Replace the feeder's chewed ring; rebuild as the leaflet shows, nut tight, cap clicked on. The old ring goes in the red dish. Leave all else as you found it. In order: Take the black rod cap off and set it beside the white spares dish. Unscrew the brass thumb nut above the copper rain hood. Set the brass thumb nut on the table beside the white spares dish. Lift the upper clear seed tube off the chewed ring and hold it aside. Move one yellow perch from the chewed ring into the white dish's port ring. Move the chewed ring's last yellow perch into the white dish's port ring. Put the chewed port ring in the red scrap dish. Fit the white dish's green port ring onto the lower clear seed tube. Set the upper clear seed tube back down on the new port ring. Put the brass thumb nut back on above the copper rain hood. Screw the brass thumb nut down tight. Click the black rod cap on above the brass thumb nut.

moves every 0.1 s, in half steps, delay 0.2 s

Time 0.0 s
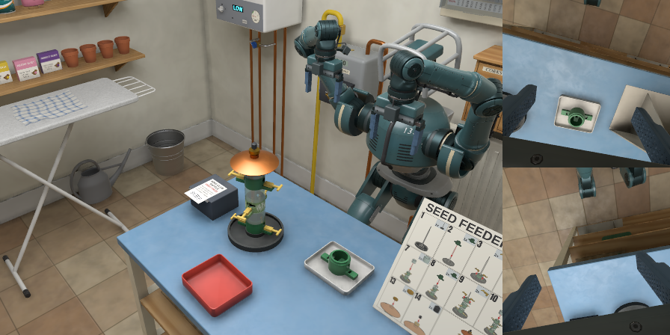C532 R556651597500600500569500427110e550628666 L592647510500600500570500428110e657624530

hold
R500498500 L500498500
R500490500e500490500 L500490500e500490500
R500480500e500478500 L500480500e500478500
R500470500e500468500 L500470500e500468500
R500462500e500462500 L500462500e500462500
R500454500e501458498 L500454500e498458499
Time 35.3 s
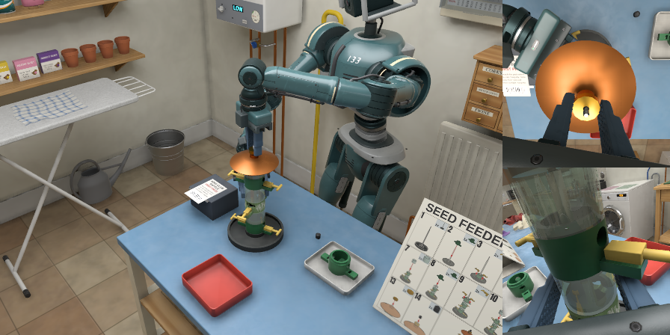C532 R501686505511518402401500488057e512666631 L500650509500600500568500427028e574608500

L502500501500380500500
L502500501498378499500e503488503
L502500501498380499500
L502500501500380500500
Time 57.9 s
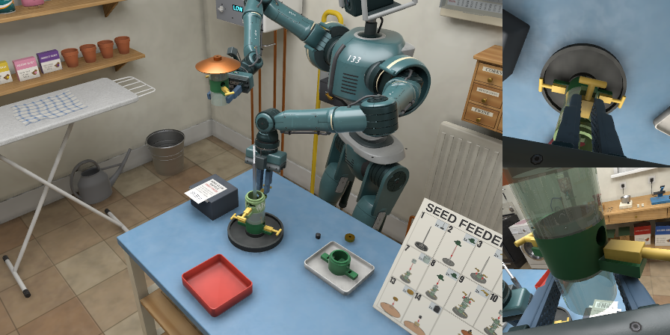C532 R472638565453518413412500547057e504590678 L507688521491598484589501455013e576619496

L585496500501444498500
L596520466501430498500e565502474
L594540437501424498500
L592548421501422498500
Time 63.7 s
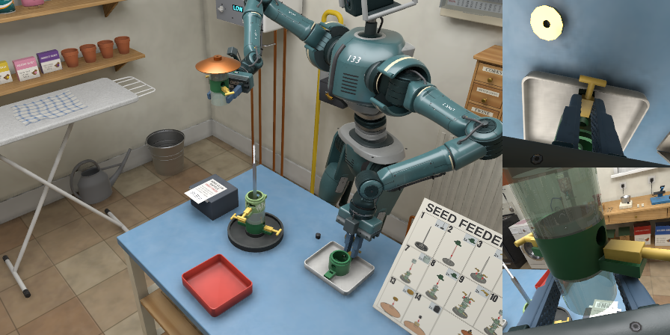C532 R472638565453518413412500547057e504590678 L565716478486598488566500425013e642633492

L502500501500500500514
hold
hold
hold
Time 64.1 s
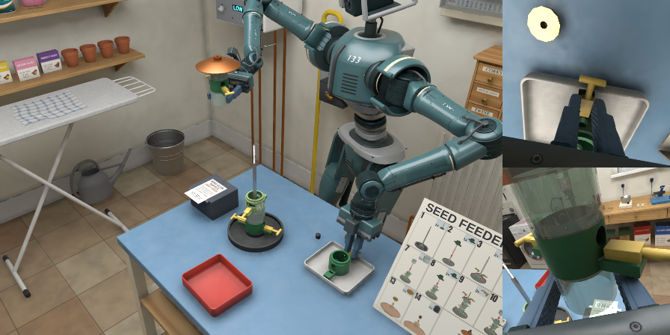C532 R472638565453518413412500547057e504590678 L565716478486598488566500425027e642633492

L500496500
L499476502
L496454501500496500500
L485440500500480500500
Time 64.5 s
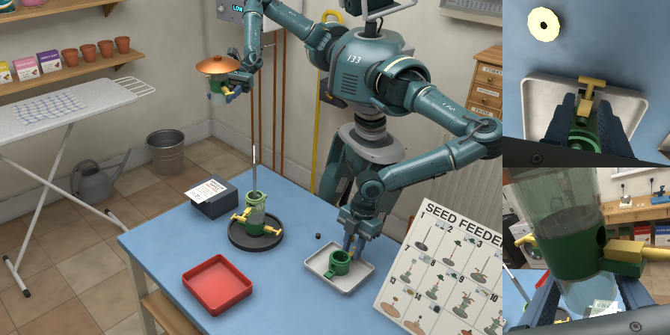C532 R472638565453518413412500547057e504590678 L565714478486598488566500425027e643633493

L471436498500458500500
L454450500501430498500
L442468499501410498500
L435478501498400499500
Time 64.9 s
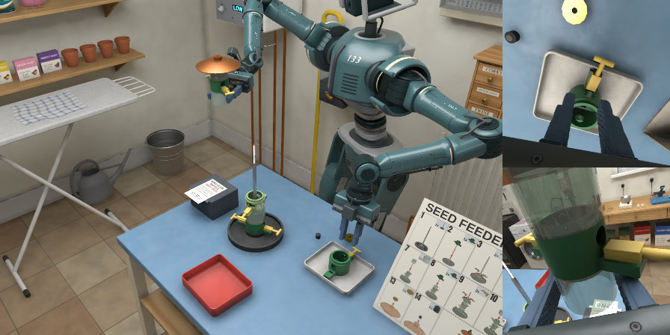C532 R472638565453518413412500547057e504590678 L560701478490598485586501448027e639632491

Re500502500 L435480501498398499500e400476479
L437480502498398499500
L437476502500398500500
L436480505500398500500
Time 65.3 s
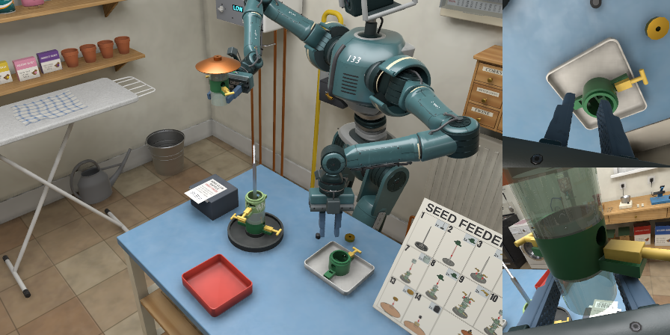C532 R472638565453518414412500548057e504590678 L546697478504598482598500520027e618628486

L436478505498398499500
L436478505498398499500e416484512
L434478507499398502500e417486517
L432478506499400502500e422492520
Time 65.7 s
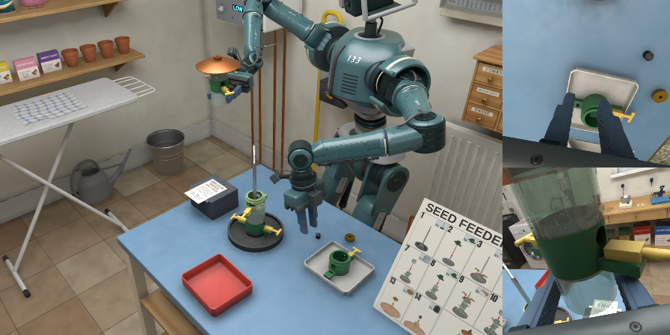C532 R472638565453518414412500548057e504590678 L532692480515598490558499582027e598625488

L432480506498400501500e427496524
L432478506498398501500
L430478506498398501500
L429480508499398502500
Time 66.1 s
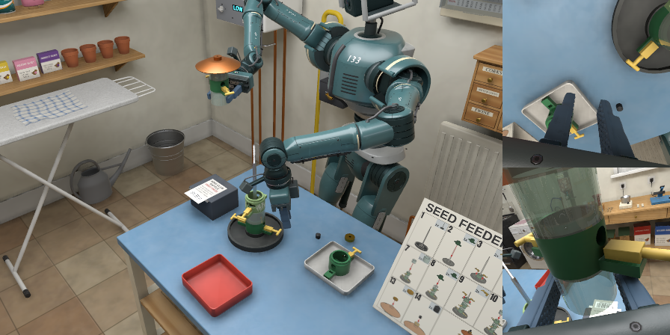C532 R472638565453518414412500548057e504590678 L518687481517598503487500599027e581624493

L426480513499400502500
L419480530498408501500
L417482546498424501500
L435490549498452501500
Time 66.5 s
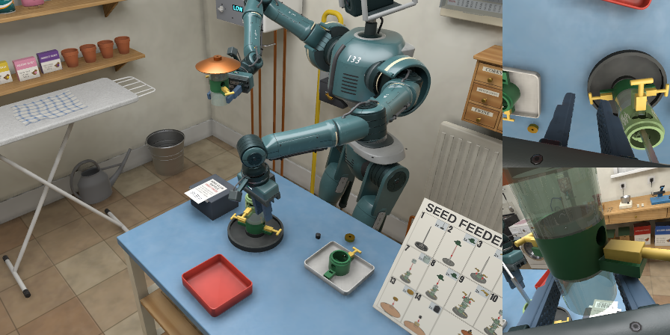C532 R472638565453518414412500547057e504590678 L499683487510598514420499560027e567625501

L460496539499480502500
L483500522500494500500
L496500507
hold
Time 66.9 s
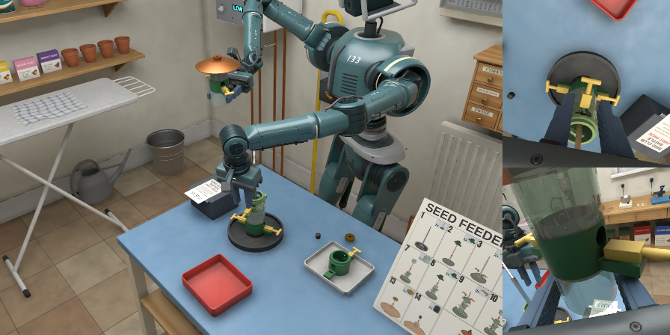C532 R472638565453518413412500547057e504590678 L492682494508599515411500546027e560625507

hold
L504514507
L508530515
L511542520
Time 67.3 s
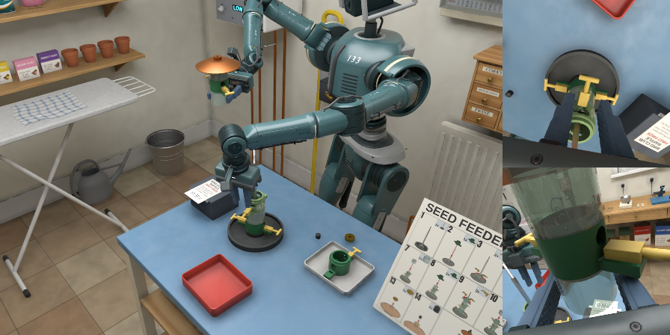C532 R472638565453518413412500547057e504590678 L492683494508599515411500546027e560625506

L509542519
L506536514
L504528507
L503514503
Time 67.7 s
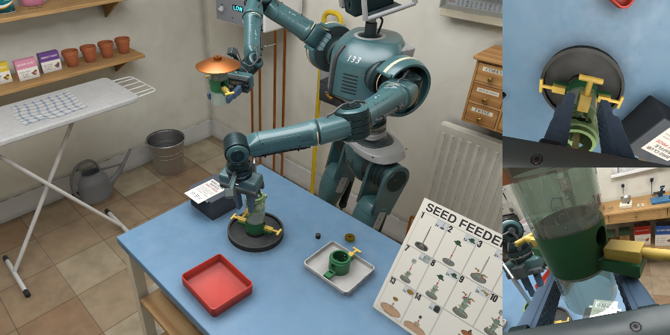C532 R472638565453518413412500547057e504590678 L494691498508599515411500547027e563628504

L502504501
hold
L500500500500500500482
hold
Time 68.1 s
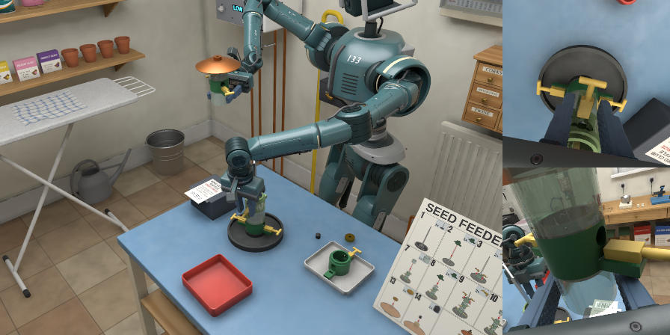C532 R472638565453518413412500547057e504590678 L494693498508599515411500546027e563629503

hold
hold
hold
L500500500500500500495
L500500500500500500504
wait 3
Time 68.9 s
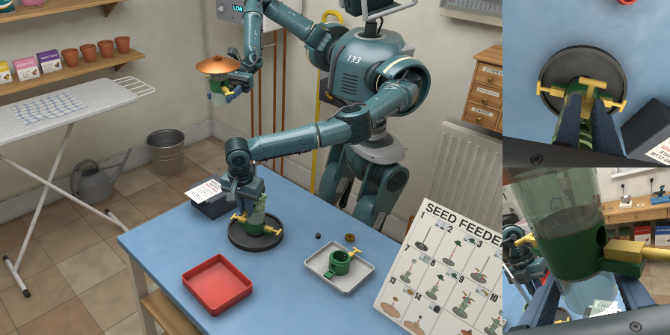C532 R472638565453518413412500547057e504590678 L494693498508599515411500546013e563629503

hold
L500488500
L501478498
L495468488
L494466476500502500500
L509478453500510500500
L533494432500516500500
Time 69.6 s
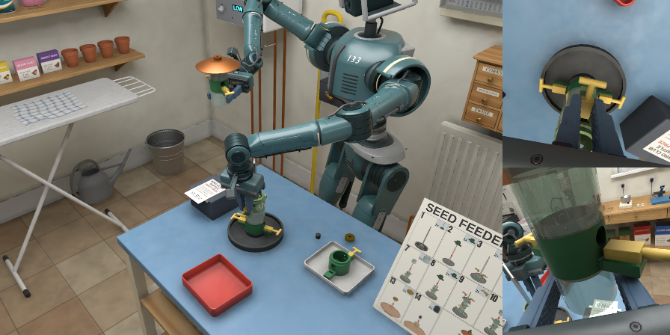C532 R472638565453518413412500547057e504590678 L493688496508599515412500547013e562627504

L565520435500520500500
L591540454500522500500e580500443
L605552466500524500500
L605552471501522498500
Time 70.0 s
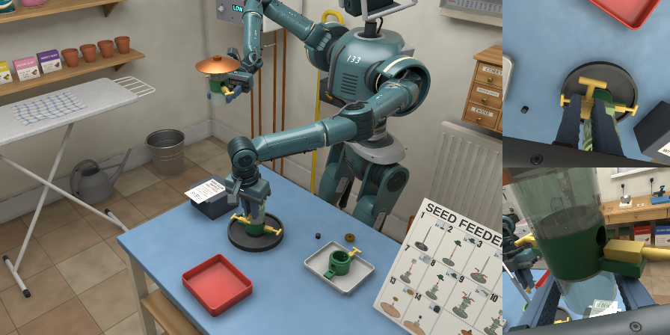C532 R472638565453518413412500547057e504590678 L503689484509599514418500557013e572627497

L599550465501522498500
L587546462500520500500
L568534465500516500500
L544522475500510500500
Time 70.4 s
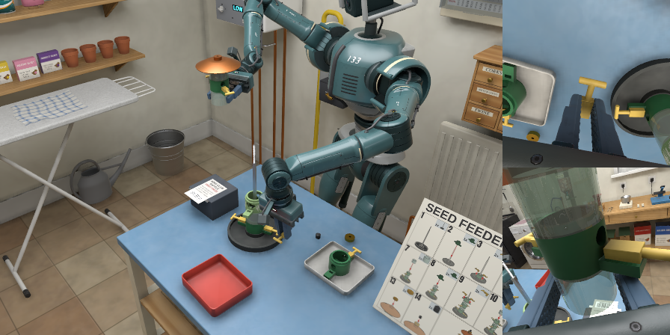C532 R472638565453518413412500547057e504590678 L524700477512599512429500570013e590630489

L520510487
L505504495
hold
hold
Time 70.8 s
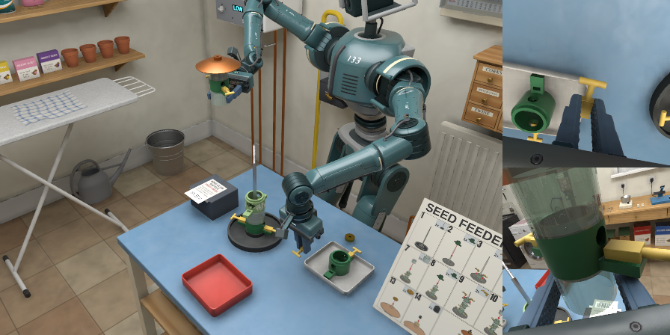C532 R472638565453518413412500547057e504590678 L532705472512599511433500574013e595631488

L518504488
L538512473500496500500
L560520456502494501500
L568524450500494500500
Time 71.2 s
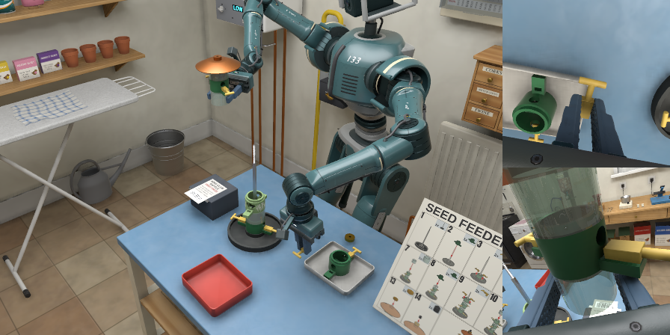C532 R472638565453518413412500547057e504590678 L535705470512599511433500574013e598631487

L555530465500494500500
L533532484
L516528496
L506522500
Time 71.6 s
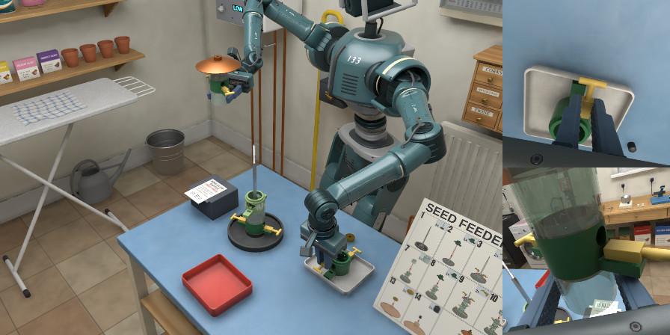C532 R472638565453518413412500547057e504590678 L547711462512599512430500571013e605633486

L502518501
L500516500
hold
L499504502
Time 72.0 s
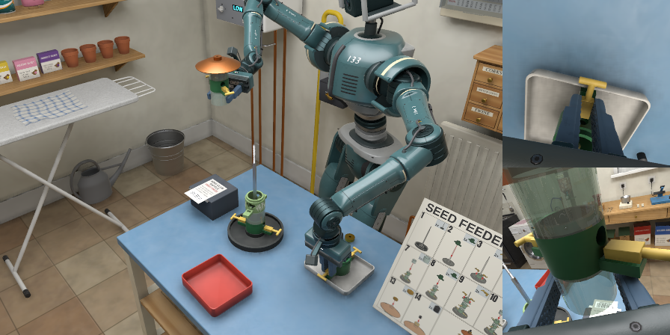C532 R472638565453518413412500547057e504590678 L548716462512599512430500571013e604635486

hold
hold
hold
hold
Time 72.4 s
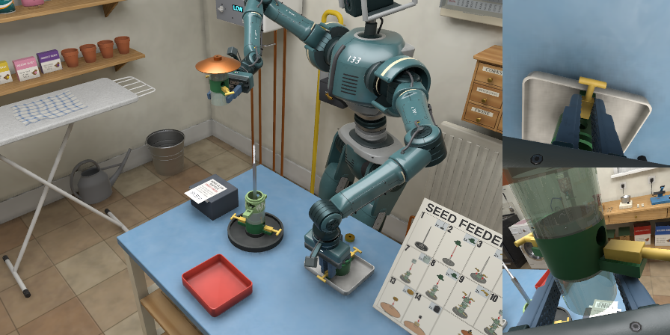C532 R472638565453518413412500547057e504590678 L548716462512599512430500571013e604635487

L500500500500500500514
hold
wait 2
L500488500
L500466500
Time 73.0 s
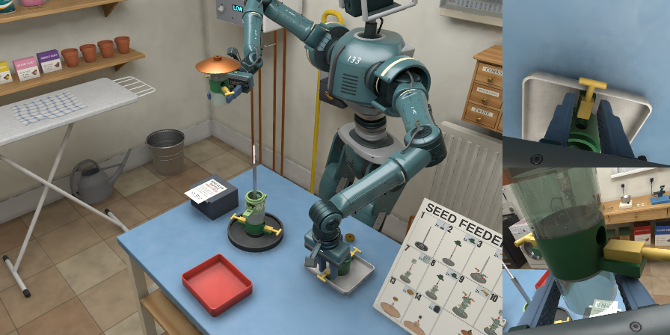C532 R472638565453518413412500547057e504590678 L548716462512599512430500571027e604635487

L498446506501510498540
Re500498500 L496434515503530497540e502472499
L492440529506558493540
L489456539507582489539
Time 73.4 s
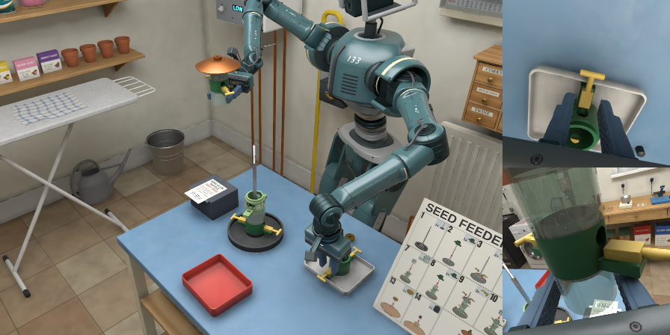C532 R472638565453518413412500547057e504590678 L548708463513598511434500575037e606631486

L488470544506596485500
L487476546502600484500
L487478546500600484500
L486476544498600485500e478480504
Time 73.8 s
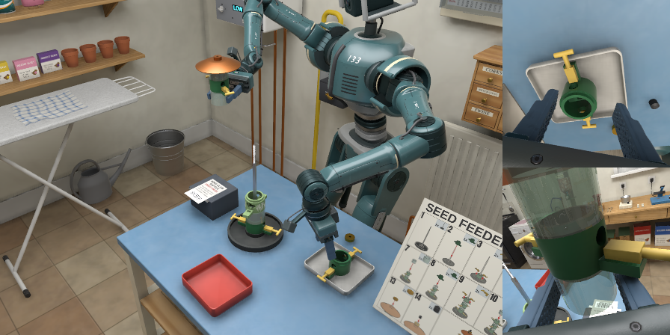C532 R472638565453518413412500547057e504590678 L545699471526596503489500599073e601628487

L483476541495600486500
L481476540494600486500
L478476542491600487500
L476476543490600491500
